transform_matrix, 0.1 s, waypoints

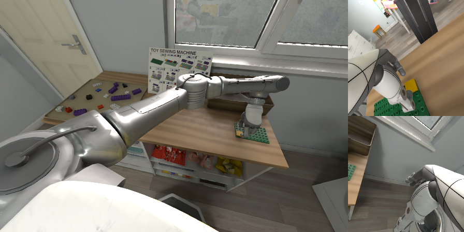R 463 -471 248, 0 0 -100, 97 -26 0, 104, tips 9 -10 133, 25 112 135, 7 113 135, -11 113 131. L 577 -145 38, 0 -1 -100, 98 19 -1, 24, tips 15 -23 122, 17 -78 124, 7 -47 80, -11 -44 72. Base. Head 24 48. Camera 127 28 534, 61 27 -74, 41 -91 0
right matrix: 0.257 0.966 0.000 0.463 0.966 -0.257 -0.002 -0.471 -0.002 0.001 -1.000 0.248; gripper: 0.104; thumb: 0.009 -0.010 0.133; index: 0.025 0.112 0.135; middle: 0.007 0.113 0.135; ring: -0.011 0.113 0.131
left matrix: -0.189 0.982 -0.004 0.577 0.982 0.189 -0.008 -0.145 -0.007 -0.005 -1.000 0.038; gripper: 0.024; thumb: 0.015 -0.023 0.122; index: 0.017 -0.078 0.124; middle: 0.007 -0.047 0.080; ring: -0.011 -0.044 0.072
base: 0.000 0.000 0.000
head: 0.418 0.837

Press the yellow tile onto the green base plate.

right matrix: 0.252 0.968 0.001 0.464 0.968 -0.252 -0.003 -0.471 -0.002 0.002 -1.000 0.247
left matrix: -0.172 0.985 -0.005 0.578 0.985 0.172 -0.007 -0.145 -0.006 -0.006 -1.000 0.034; gripper: 0.023
